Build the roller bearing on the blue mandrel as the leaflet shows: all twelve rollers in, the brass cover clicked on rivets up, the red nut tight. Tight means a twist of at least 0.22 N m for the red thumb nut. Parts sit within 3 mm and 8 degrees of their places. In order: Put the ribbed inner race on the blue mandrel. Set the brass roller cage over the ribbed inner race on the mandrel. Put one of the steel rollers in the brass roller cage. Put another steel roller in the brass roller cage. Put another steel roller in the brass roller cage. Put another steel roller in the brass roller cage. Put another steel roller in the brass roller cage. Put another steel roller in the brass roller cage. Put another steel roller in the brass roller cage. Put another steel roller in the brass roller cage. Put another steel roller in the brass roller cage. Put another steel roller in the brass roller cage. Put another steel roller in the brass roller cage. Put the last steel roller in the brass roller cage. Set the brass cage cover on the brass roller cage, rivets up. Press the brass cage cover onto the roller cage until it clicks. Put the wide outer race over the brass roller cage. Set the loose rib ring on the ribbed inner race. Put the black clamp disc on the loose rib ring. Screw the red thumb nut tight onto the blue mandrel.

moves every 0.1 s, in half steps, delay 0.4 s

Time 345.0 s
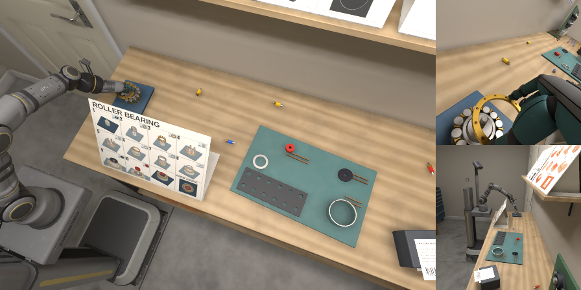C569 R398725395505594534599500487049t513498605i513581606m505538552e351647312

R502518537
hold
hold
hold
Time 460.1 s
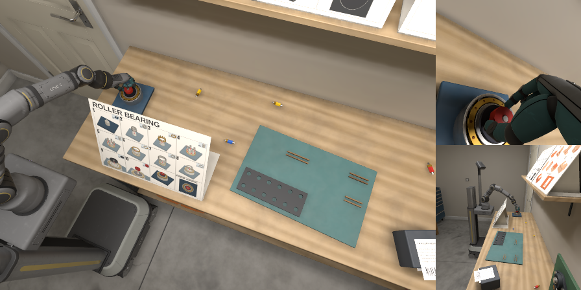C569 R398731400500600500582500558019t520519604i513565605m506537562e345651320

Rt499501500
Ri500495500
Rt501500500i500495500
Ri500494500
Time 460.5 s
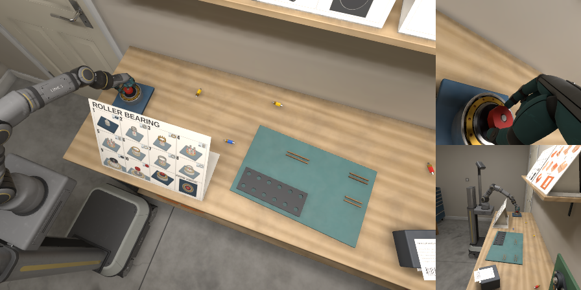C569 R399731400500600500581500559023t512516604i513565605m506537562e345651320

Rt501511498i501490498
Rt502524494i503479493m500500497
Rt504534487i505469486
hold
Rt505534487i506468486m500500497
Ri504468485
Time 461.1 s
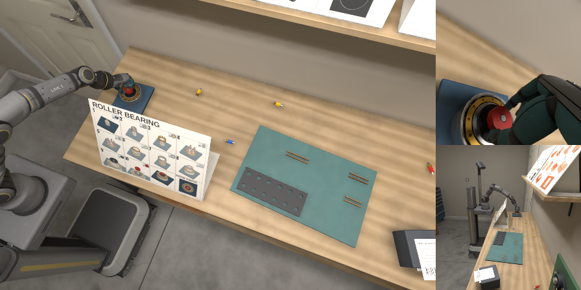C569 R399731400500600500581500559018t512518604i512558605m506537561e345651320

Rm500500497
hold
Rm500500498
hold
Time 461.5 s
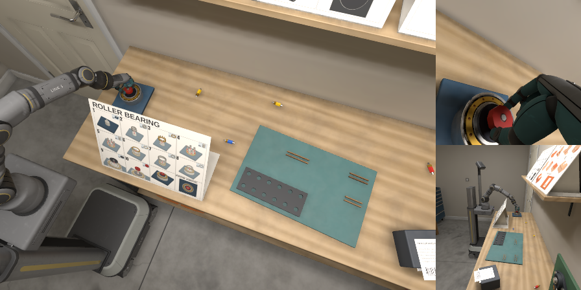C569 R399731400500600500581500559016t511519604i513558605m506537557e345651320

Rm500500498
hold
R500500503
Rm500501499
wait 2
R498502501500530500500e490502516
R498502501500562500500
R498502501500590500500
